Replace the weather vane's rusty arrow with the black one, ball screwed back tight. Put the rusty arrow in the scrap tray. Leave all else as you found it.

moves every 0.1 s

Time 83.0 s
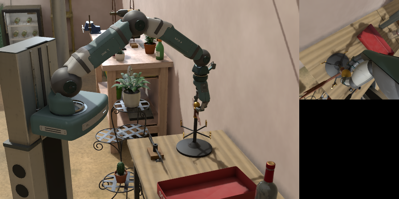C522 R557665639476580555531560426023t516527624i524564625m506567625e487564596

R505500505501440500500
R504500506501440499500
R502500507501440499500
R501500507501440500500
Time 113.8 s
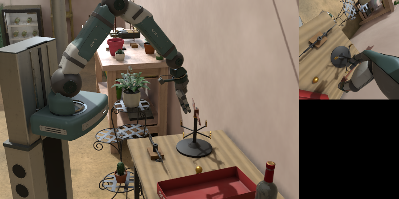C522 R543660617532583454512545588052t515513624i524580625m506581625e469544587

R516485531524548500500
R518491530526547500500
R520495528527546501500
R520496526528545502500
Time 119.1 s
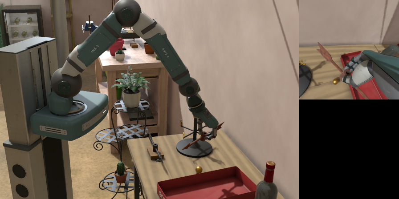C522 R557675577489592539581531450014t515532624i524560626m506560626e481549568

R500528447504520506500
R500528447504520505500
R499529448504520505500
R499531453503518504500
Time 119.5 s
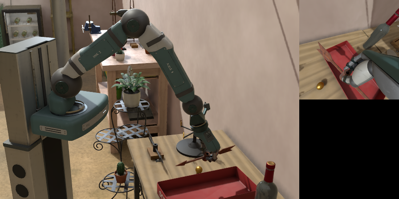C522 R557687557494588546561540432014t515532624i524560626m506560626e488557558

R499533459503516503500
R499531473502510502500
R499526487501505501500
R499515496
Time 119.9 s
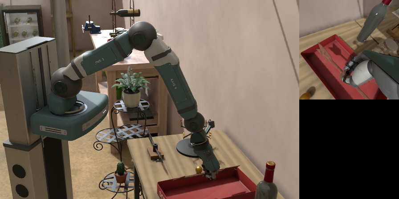C522 R557699548498587549551543425014t515532624i524560626m506560626e494566552

hold
Rt504527490m499486493
hold
R500500501
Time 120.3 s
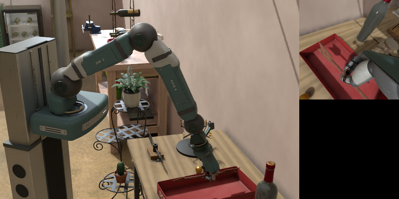C522 R557699548498587549551543425014t516532624i524560626m506560625e494567551

R500508501
R500517501500500499500
R500525500
R500527500
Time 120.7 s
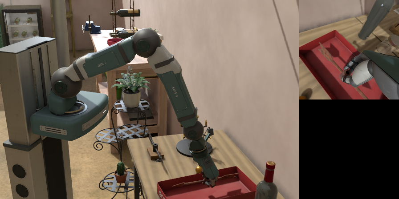C522 R557707548498587549551543425014t516532624i524560626m506560625e497572551

R500523500
R500516500
R500509500
R500506500
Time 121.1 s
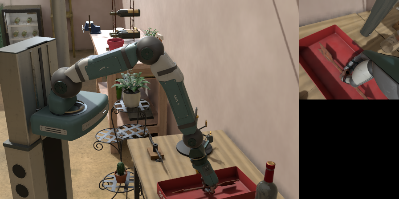C522 R557714548499587549551543425014t516532624i524560626m506560625e500578550

R500503500
hold
hold
hold
Rt501514496i499492498m500493497
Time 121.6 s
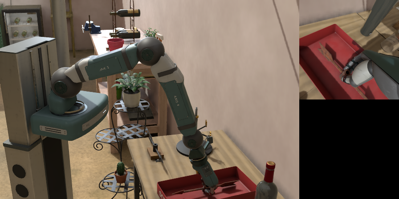C522 R557715548499587549551542425014t516531624i524560626m506560625e501579550

Rt499500500i500499500m500499500
R500498500t500498500i500502500m500502500
R500496499t500496500i499504500m500504500
R499489497t500491499i500511499m500511499
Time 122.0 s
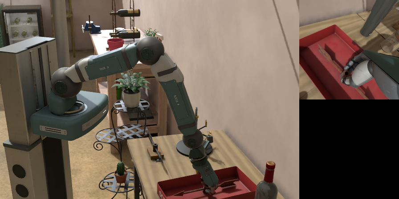C522 R557714548499587549551542425021t515527625i524564626m506564626e500578550

R499481495t500480499i500519499m500520499
R499467496t500486500i500515500m500516500
R497458501500499500500t500493500i500508500m500508500
R487464518498492498500
